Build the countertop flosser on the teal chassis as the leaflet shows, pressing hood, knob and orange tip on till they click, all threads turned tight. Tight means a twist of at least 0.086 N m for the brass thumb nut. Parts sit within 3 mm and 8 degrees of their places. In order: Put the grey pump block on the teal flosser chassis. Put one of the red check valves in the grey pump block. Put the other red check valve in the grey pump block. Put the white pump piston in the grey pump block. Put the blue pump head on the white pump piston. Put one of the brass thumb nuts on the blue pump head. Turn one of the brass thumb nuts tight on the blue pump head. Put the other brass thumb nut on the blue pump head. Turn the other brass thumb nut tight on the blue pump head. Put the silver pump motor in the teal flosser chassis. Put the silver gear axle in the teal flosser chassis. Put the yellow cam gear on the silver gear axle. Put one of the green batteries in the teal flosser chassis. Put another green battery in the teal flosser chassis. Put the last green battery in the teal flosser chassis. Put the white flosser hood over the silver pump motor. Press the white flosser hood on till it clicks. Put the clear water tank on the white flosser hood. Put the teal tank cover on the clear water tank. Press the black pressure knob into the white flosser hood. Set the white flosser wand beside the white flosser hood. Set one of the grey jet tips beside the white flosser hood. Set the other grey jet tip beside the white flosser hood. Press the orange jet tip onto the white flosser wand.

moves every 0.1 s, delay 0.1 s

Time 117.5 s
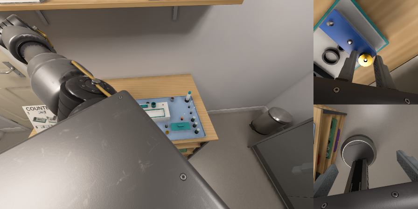C554 R599592250500600500562500421110e623508195 L383674376500600500574499432032e388547350 E552554

L500499500500437500500
L500500499500437500500e491507489
L500500500500437500500
L501500500500438500500
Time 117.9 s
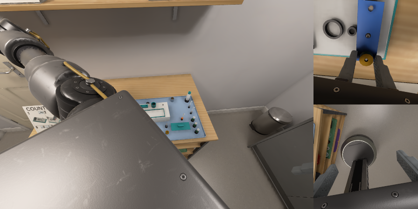C554 R598592250500600500562500421110e623508195 L383674376500600500600500507032e384549346 E552554

L500500500500437500500e490509487
L500500499500437500500
L500500499500437500500
L500500500500438500500e492512486
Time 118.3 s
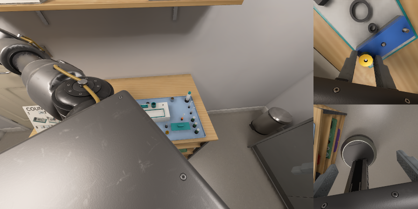C554 R598592250500600500562500421110e623508195 L383675376500600500563500578032e381553341 E552554

L500500500500438500500
L500500500500437500500e491518485
L500499500499438500500
L500499500500437500500
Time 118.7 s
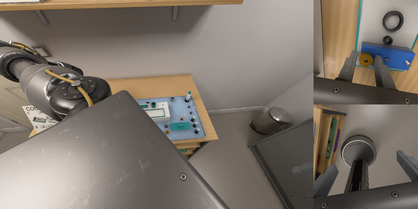C554 R598592250500600500562500421110e623508195 L383674376500600500487500599032e377557336 E552554

L500500500500437500500
L501500500500438500500e495520486
L500500500500437500500
L500500500500438500500
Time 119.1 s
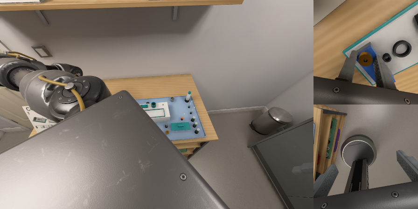C554 R598592250500600500562500421110e623508195 L383674376500600500418500558032e375564331 E552554

L500500500500438500500
L500500500500438500500
L500500500500437500500e500522490
L500500500500437500500
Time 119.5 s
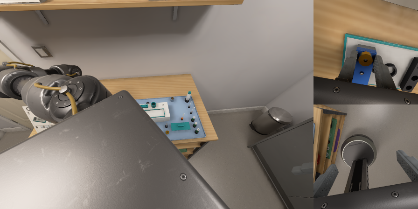C554 R599592250500600500562500421110e623508195 L383674376500600500402500481032e374571326 E552554

L500500500500450499500
L500500499500472500500
hold
L501500500500499500500
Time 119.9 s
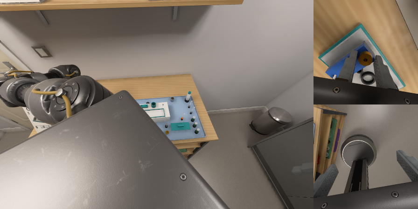C554 R598592250500600500562500421110e623508195 L383674376500600500434500425032e374577323 E552554

L500500500500500500487
hold
L500499500
hold
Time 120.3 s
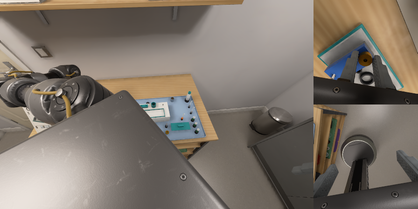C554 R598592250500600500562500421110e623508195 L383674376500600500435500424024e374577323 E552554

hold
hold
L500499500500512500490
L500499500500532500500
L500499500500550500500
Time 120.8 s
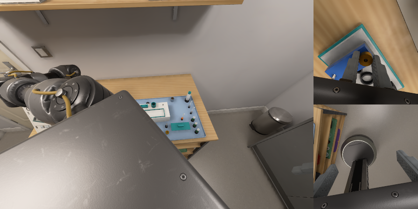C554 R598592250500600500562500421110e623508195 L383674376500600500432500427024e374577323 E552554

L500499500500559500500e499483507
L500499500500560500500
L500499500500560500500
L500499500500559500500
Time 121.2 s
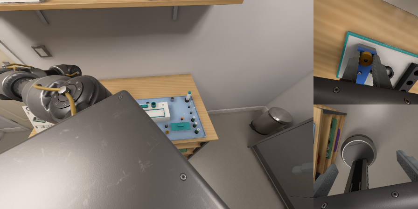C554 R598592250500600500562500421110e623508195 L383674376500600500401500488024e374571326 E552554

L500499500500559500500
L500499500500560500500
L500499500500560500500e504484511
L500499500500560501500
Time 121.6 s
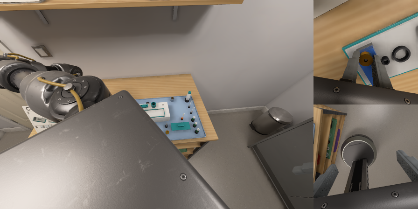C554 R598592250500600500562500421110e623508195 L383674376500600500421500561024e375563331 E552554

L500499500500560501500
L500499500500559500500
L500499500500560500500
L500499500500560500500e506487513
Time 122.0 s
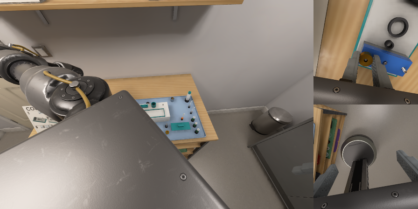C554 R599592250500600500562500421110e623508195 L383674376500600500487500599024e378557336 E552554

L500499500500559500500
L500499500500559500500
L500499500500560500500
L500499500500561500500e507491510
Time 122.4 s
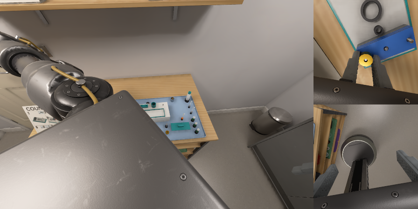C554 R599592250500600500562500421110e623508195 L383674376500600500559500580024e381553341 E552554

L500500500500561500500
L500500500501549500500
L500500499501528500493
hold
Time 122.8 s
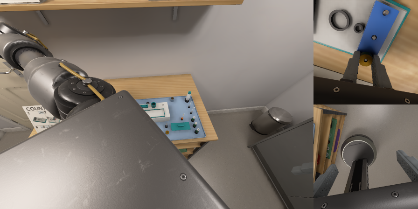C554 R598592250500600500562500421110e623508195 L383675376500600500598500519023e384550345 E552554

hold
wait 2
L500500500
hold
hold
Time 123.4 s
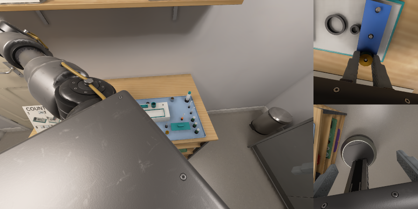C554 R598592250500600500562500421110e623508195 L383674376500600500599500510023e384549346 E552554

L500500500500515500500
L500500500500527500500
L500500500499525500500
hold
